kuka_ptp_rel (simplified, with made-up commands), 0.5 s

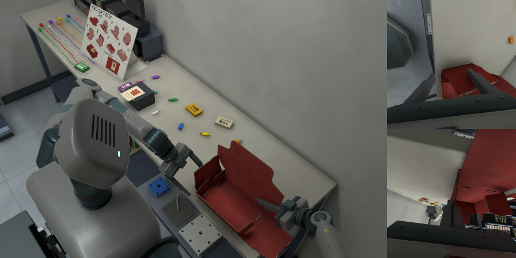R joints 57 43 -85 85 -46 43 -87, 600 -82 896, -1 87 -49, -100 -1 0, 3. L joints 57 57 -90 135 -142 55 4, 467 146 910, 35 -43 -83, 94 19 30, 104. Torso joints 809. Base. Camera -39 -393 1988, 46 51 -73, 74 -67 1

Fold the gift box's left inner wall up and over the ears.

R: PTP_REL {A1 0.01, A2 0.08, A3 -0.01, A4 0.17, A5 -0.04, A6 -0.08, A7 0.06}
R: GRIP(0.4)
L: PTP_REL {A1 8.46, A2 -19.80, A3 -1.38, A4 -9.07, A5 11.59, A6 24.68, A7 1.85}
